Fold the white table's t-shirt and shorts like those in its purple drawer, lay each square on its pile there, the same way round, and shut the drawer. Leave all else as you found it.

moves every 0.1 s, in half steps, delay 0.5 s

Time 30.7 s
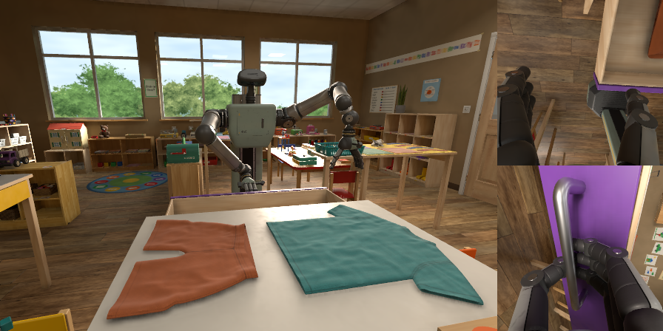C514 R505620540517546413509411455000t500489643i523494641m500501643r477494641e444534547 L622574544500600499401500483126t500576645i523426647m500426647r477426647e629479616

R511496439500502500500
R510496445
R508496453
R507496461
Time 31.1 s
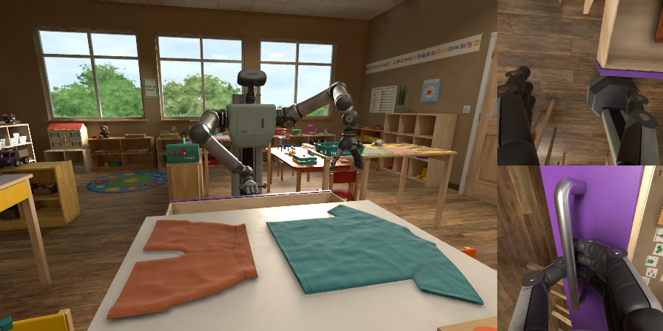C514 R507620529517546413509411454000t500490642i523494641m500502643r477494641e437534547 L622574544500600499401500483126t500576645i523426647m500426647r477426647e629479616

R506498467
R505498472500500498500
R502496476
hold
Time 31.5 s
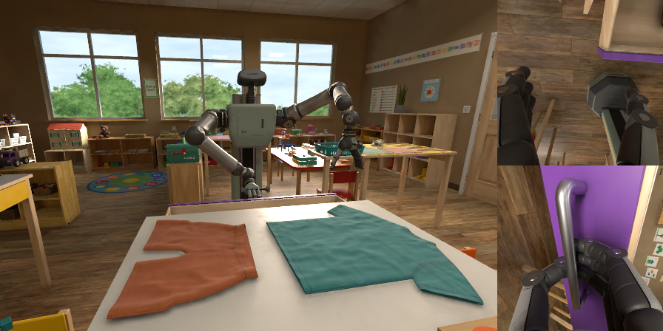C514 R509620519516546413509411455000t500491642i523494641m500502643r477494641e433537548 L622574544500600499401500483126t500576645i523426647m500426647r477426647e629479616

R502496486
hold
hold
R500496500t500519490m500492498r500501500
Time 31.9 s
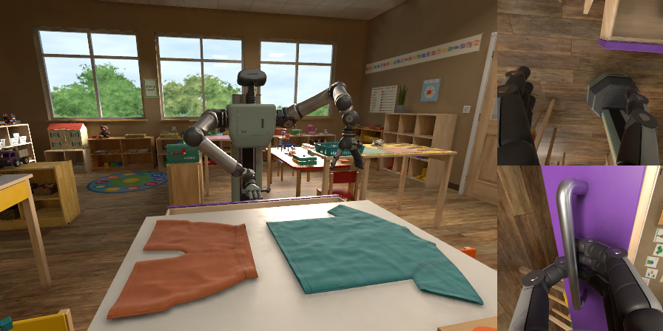C514 R510620515516546413509411455000t500491642i523494641m500503643r477494641e432538548 L622574544500600499401500483126t500576645i523426647m500426647r477426647e629479616

R496496509t500508495i500510503m500501501r500510503
R496496509t500488502i500526506m500513503r500526506
Rt500477502i500532505m500527502r500531505
Rt500474503i500525503m500526502
Rt500481502i500518502m500524502r500519502
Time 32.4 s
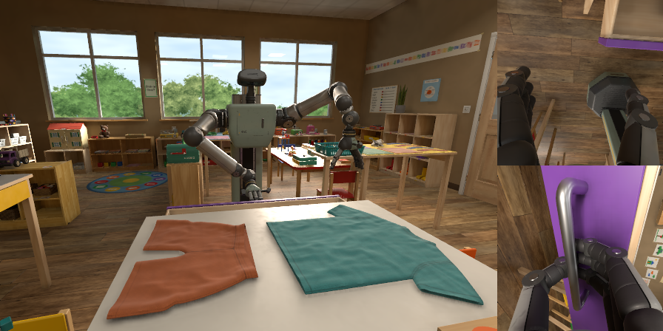C514 R510621514516546413509411455000t500491642i523494641m500503643r477494641e432538548 L622574544500600499401500483126t500576645i523426647m500426647r477426647e629479616

Rt500490501i500520502m500522502r500521502
R499496492i500519501m500521501r500521501
Ri500519501m500521501r500521501
Ri500517501m500518501r500519501
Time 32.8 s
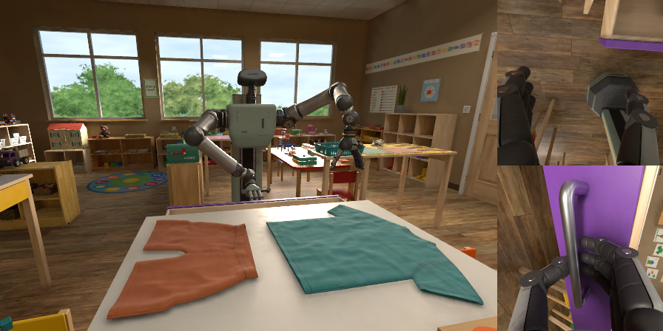C514 R510620516517546413509411454017t500480644i523515645m500515645r477514645e432537548 L622574544500600499401500483126t500576645i523426647m500426647r477426647e629479616

Ri500515501m500516502r500517501
hold
R497492491t500499500i500512502m500513502r500514502
R495482503
